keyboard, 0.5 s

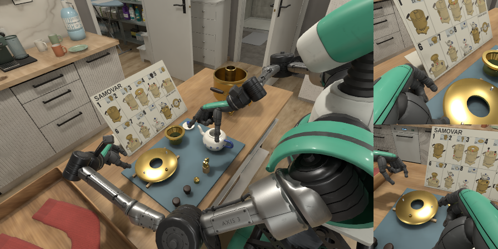R 25 497 535, -39 82 -43, -77 -3 64, 72, tips 15 -12 123, 15 106 124, 6 43 75, -10 40 66, -22 38 60. L -263 580 494, 49 83 25, 45 0 -89, 32, tips 15 -15 124, 15 -79 125, 6 -44 74, -10 -40 66, -21 -39 60. Base. Camera 699, -4 65 76, 100 6 0

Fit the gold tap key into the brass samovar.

R> d13 f33 s6 l2 x1
